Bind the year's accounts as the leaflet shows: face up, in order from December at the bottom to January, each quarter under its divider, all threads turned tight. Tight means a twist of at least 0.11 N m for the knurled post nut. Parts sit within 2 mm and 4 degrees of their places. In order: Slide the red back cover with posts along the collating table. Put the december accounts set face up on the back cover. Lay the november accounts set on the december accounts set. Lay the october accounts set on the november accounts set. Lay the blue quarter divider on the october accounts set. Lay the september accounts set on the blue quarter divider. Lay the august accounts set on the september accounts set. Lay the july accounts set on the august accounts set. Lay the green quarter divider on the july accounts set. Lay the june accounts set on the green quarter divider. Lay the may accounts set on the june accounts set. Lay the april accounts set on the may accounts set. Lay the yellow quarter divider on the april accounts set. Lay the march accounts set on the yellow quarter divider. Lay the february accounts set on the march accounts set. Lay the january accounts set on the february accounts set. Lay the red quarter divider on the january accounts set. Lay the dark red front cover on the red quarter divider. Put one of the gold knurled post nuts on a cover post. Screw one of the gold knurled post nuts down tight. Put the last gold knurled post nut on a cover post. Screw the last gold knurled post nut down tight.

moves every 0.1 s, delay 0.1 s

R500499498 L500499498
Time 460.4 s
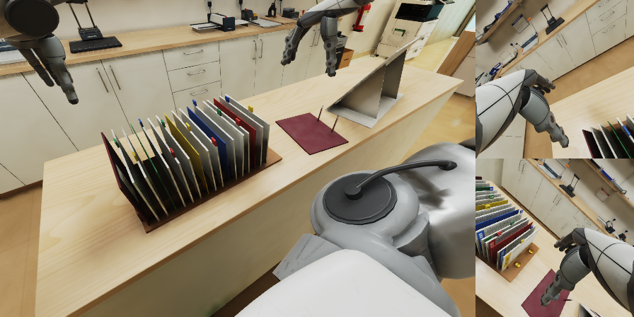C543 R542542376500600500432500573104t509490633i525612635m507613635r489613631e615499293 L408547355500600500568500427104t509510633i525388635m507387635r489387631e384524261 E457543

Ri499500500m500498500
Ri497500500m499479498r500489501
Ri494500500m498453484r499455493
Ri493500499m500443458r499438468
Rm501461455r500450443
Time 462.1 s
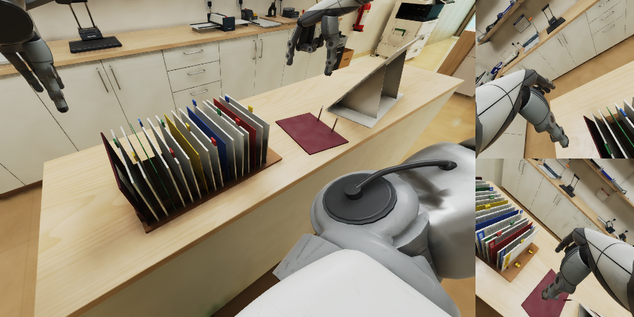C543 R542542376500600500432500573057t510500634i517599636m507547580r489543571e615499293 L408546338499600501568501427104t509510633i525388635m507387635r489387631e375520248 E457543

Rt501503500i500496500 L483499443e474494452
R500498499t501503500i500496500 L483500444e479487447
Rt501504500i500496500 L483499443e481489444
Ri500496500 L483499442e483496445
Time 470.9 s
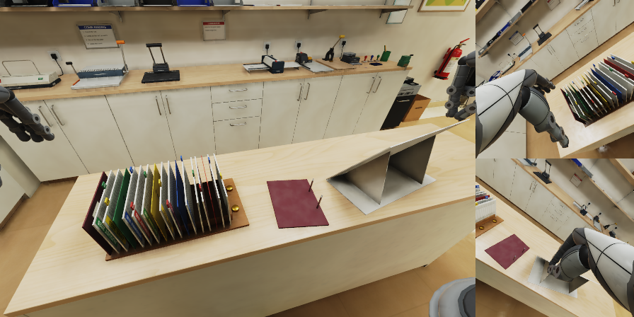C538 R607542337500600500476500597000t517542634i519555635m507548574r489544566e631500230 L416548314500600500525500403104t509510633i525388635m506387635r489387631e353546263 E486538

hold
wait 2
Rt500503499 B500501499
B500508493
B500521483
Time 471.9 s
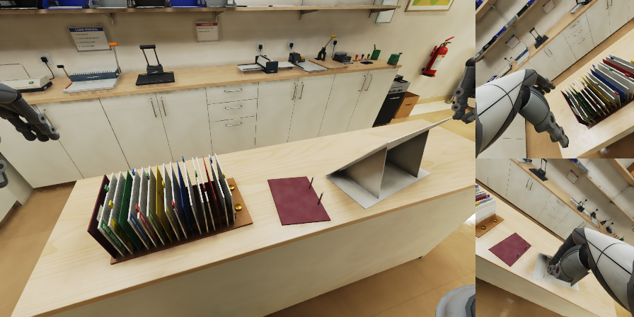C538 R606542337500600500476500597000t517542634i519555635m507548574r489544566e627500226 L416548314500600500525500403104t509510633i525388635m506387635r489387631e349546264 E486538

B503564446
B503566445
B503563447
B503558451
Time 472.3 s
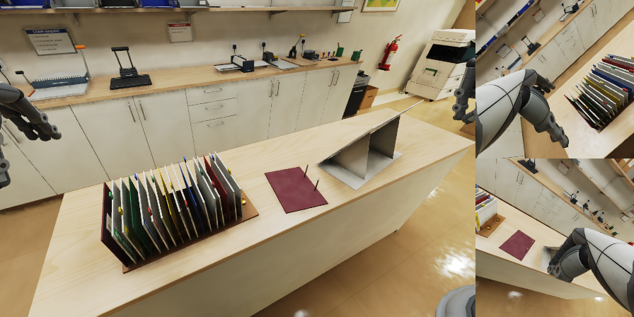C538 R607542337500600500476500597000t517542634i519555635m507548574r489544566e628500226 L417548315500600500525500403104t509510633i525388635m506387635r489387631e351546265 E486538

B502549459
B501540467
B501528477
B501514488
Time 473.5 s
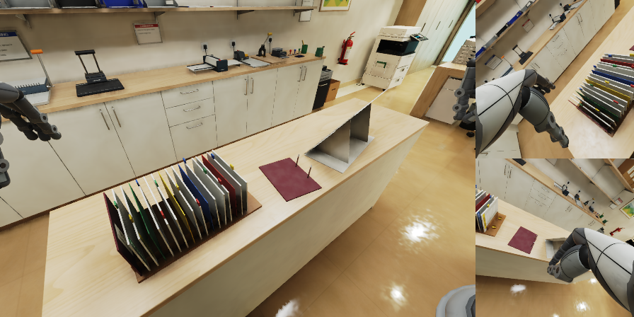C538 R607542337500600500476500597000t517542634i519555635m507548574r489544566e631500229 L417548314500600500525500403104t509510633i525388635m506387635r489387631e353546263 E486538

hold
hold
hold
hold
hold
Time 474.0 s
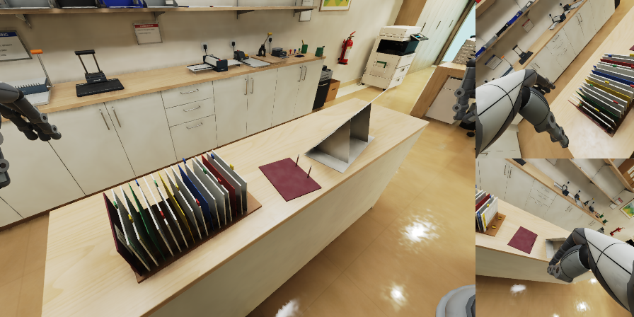C538 R607542337500600500476500597000t517542634i519555635m507548574r489544566e631500229 L417548314500600500525500403104t509510633i525388635m506387635r489387631e353546263 E486538

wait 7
R499499499
R496500502501498500500
R489501508503494502500e503501509
R480502516506489503500e505502514
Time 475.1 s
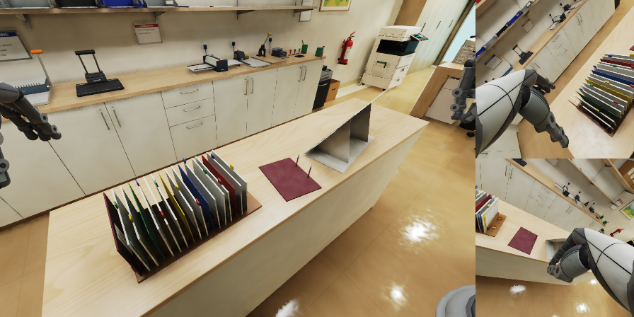C538 R604542340498600502470497595000t517542634i519555635m507548574r489544566e632501231 L417548314500600500525500403104t509510633i525388635m506387635r489387631e353546263 E486538

R471504524510484505500e508504521
R464505532514481506500e510507526
R460505537517481507500e511510532
R459506542520483508500e512514537
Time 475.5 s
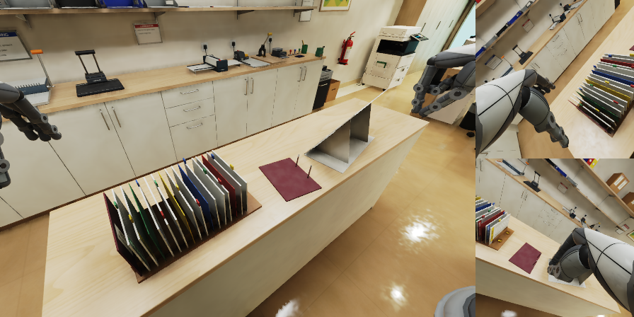C538 R591544352489598517450480584000t517542634i519555635m507548574r489544566e635503241 L417548314500600500525500403104t509510633i525388635m506387635r489387631e353546263 E486538

R461508546522487509500e513517540
R467513549522492508500e513521543
R476521551520498505500e512526545
R486532550517504501500e511530545
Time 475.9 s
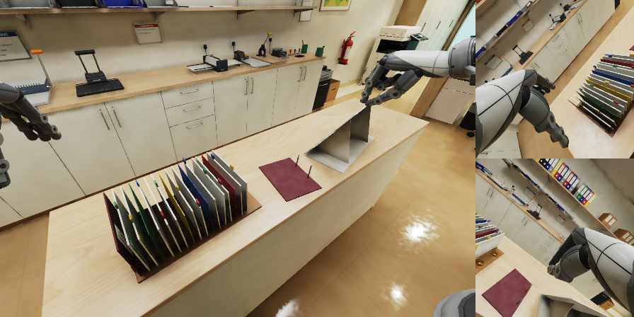C538 R577551377476587544444451567000t517542633i519555635m507548574r489544566e640510259 L417548314500600500525500403104t509510633i525388635m506387635r489387631e353546263 E486538

R494545545512509497500e509533544
R501558537506512492500e507536542
R506570526499512488500
R509580512492511484500
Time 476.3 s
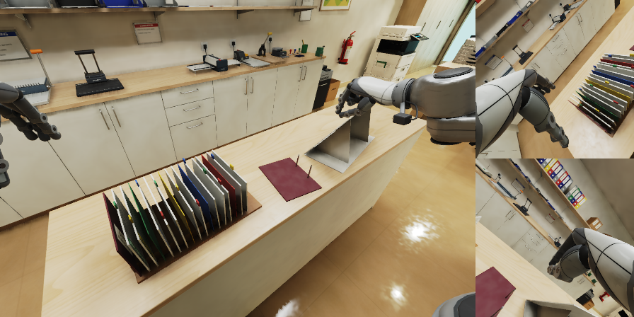C538 R578577391494587549448455573000t517542633i519555635m507548574r489544566e643524275 L417548314500600500525500403104t509510633i525388635m506387635r489387631e353546263 E486538

R509583499488508482500
R506579488486505481500
R504572480484502481500
R503560477484500484500e498528519
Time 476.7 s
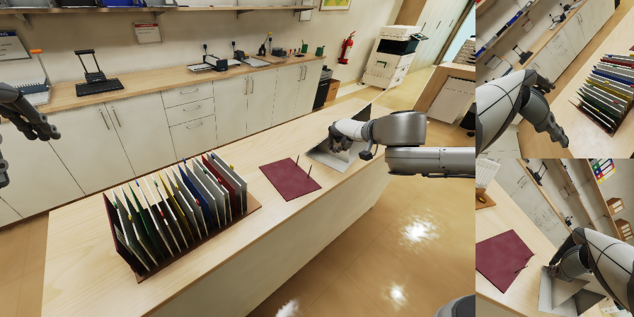C538 R582605387516593533445480581000t517542633i519555635m507548574r489544566e643537285 L417548314500600500525500403104t509510633i525388635m506387635r489387631e353546262 E486538

R501545478487498488500e498523514
R500530482490498491500e499516510
R499515489t501503499
R499505495498499498500
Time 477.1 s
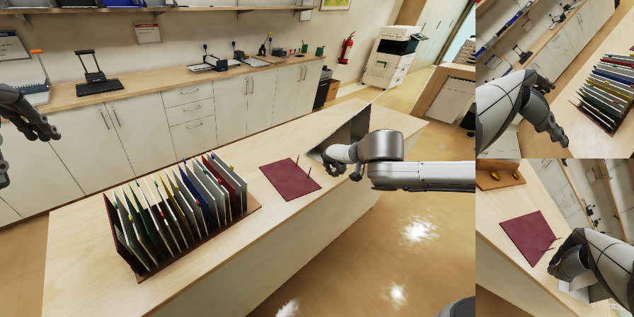C538 R583620380528594520442499581000t517542633i519555635m507548574r489544566e643544289 L417548314500600500525500403104t509510633i525388635m506387635r489387631e353546262 E486538

hold
hold
R500504499 L496499498
R500511500 L492500496
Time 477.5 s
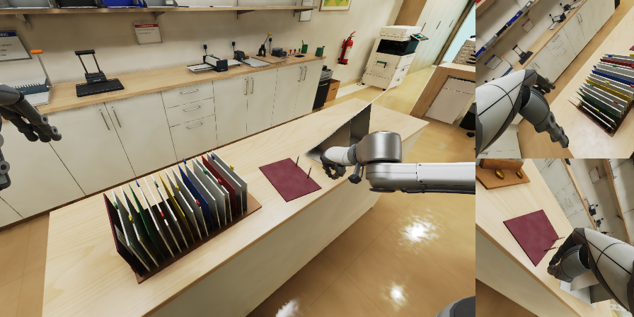C538 R583621380528594520441500581000t517542633i519555635m507548574r489544566e643544289 L416548314500600500525500403104t509510633i525388635m506387635r489387631e353546262 E486538

R500520500 L485501493e495509488
R500526501 L479501490e493513483
R500530501 L473502488e487504463
R499531501 L469502486e484489442
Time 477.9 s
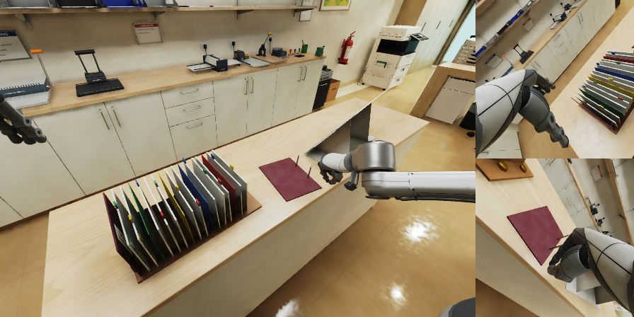C538 R583631381528594520441500581000t517542633i519555635m507548574r489544566e642551291 L409548311500600500524500403104t509510633i525388635m506387635r489387631e349548252 E486538

R499531500 L464502483e486480426
R499530499 L461502482e492479422
R498523503 L458503482e497491432
R497515508 L457503482e498514454
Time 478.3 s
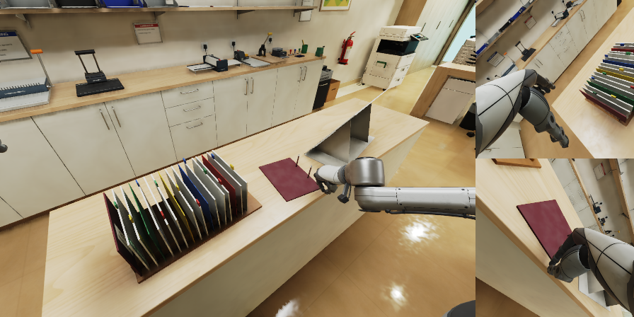C538 R583643382528594520441500581000t517542633i519555635m507548574r489544566e641561294 L393550305500600500524500403104t509510633i525388635m506387635r489387631e345542222 E486538

R498507510 L456504483e498529471
R500505510500501500500 L456505483e499530475
R503504513500502500500i500502501 L459505484e501523476
R506504515500502500500 L461504484e501522479
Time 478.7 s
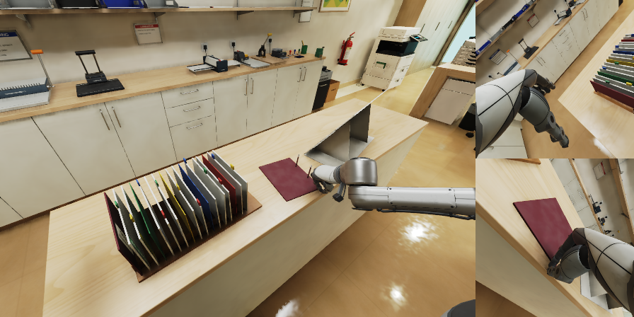C538 R582644387528594520442500582000t516537635i520550633m507548574r489544566e640563297 L375552298501600501524501403104t509510633i525388635m506387635r489387631e345554211 E486538

R508504520500503500500t503515496i501493497 L464503485e502518482
R508504525500503500500t507533487i504479489 L468502487e502514484
R506503530500503500500t511551475i507469478m500500498r500501498 L473503490e502512490
R503502533501502500500t512556472i506474480m500500497r500501497 L477503493e502507490
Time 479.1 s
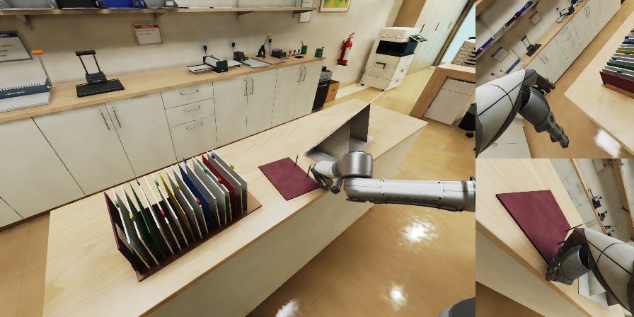C538 R585644395530594516447502585000t514526637i522534626m507548573r489545565e637565303 L361553293501600501524501403104t509510633i525388635m506387635r489387631e346561206 E486538

R500502537502502501500t512559472i504482485m500500497 L483502497e502500489
R499502539503501501500i503487489m500500497r500501497 L490502500e502496489
R496502542503501501500t514569471i502491492m500501497 L495501504e501497495
R494501543504500502500t512576471i502492494
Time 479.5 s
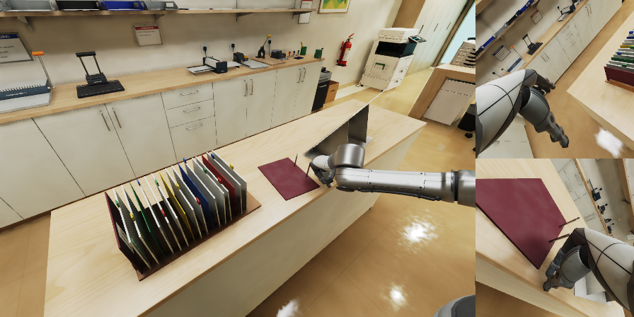C538 R585645409531594515451502587000t514525637i523527622m507548569r489546561e631569309 L355554291500600500525500403104t509510633i525388635m506387635r489387631e347561202 E486538

R496505532502502501500t509562472i502491493
R497505527502502501500t512560472i502492493
R497506526502502501500t511557475i502494494m500501498r500501498 L504498497
R496506527502503501500t510549482i501500499m500501497
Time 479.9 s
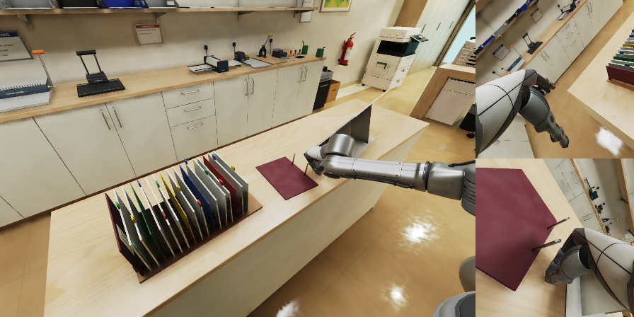C538 R584644418531594515453502588000t514526637i523528622m507549568r489547560e625572317 L356554290500600500525500403104t509510633i525388635m506387635r489387631e347562201 E486538

R493506527502503501500t500498501i496529513m500498509r500497508 L502499501
R491506527502503501500t496472498i496527512m500498514r500496512
R490506526501503501500t495471498m500499512r500498510
R491505525501503500500t497479497
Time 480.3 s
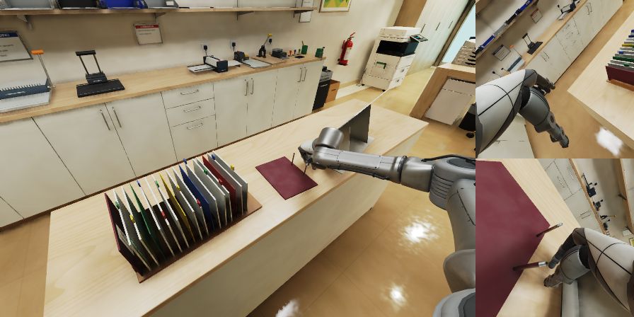C538 R580645429531594513458502591027t511505636i520550632m507547579r489543570e615575324 L356554290500600500525500403104t509510633i525388635m506387635r489387631e347562201 E486538

R490503523502503500500
R488502522502503500500
R487502520501503501500i498509504
R487502518501503501500t500501500
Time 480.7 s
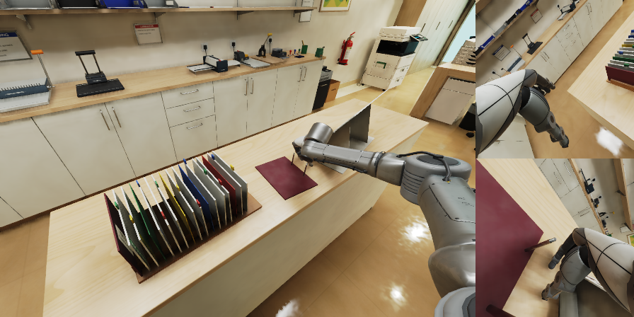C538 R575645438532594513462501592034t510497634i520549631m507547580r489544571e605578330 L356554290500600500525500403104t509510633i525388635m506387635r489387631e347562201 E486538

R489503514501502500500i498512504
R491503511501502499500t500502499
R495503507i498511504
R498503504t500502500
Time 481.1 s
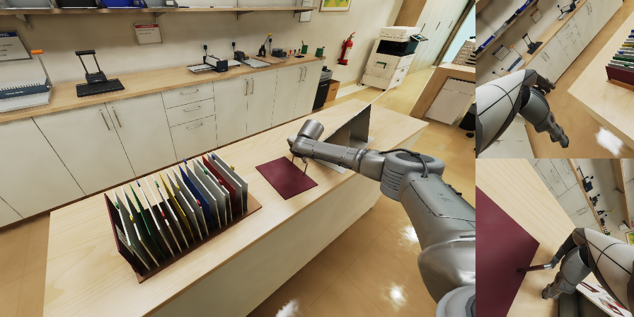C538 R571645443532594512464500593033t510500634i519551632m507547580r489544571e598580334 L356554290500600500525500403104t509510633i525388635m506387635r489387631e347562201 E486538

R503500502t501505500
R507495500e503494502
R507480500t501504500
R504464499500500501500t501505500
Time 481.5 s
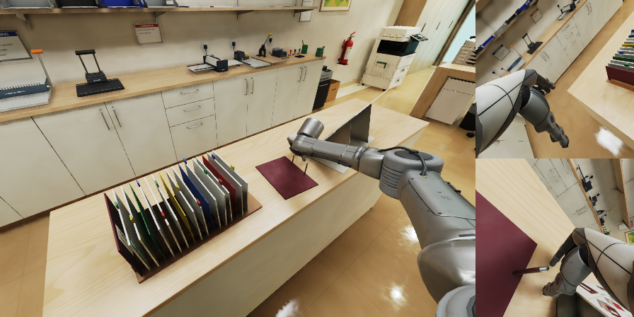C538 R572641443533594512464500593032t511505634i517560636m507547580r489544571e600576333 L356553290500600500525500403104t509510633i525388635m506387635r489387631e347561200 E486538

R500450499t501508500i500501500
R494448500501500501500t501508500
R479458505502499502500t501508500
R464473511503499502500t502508500
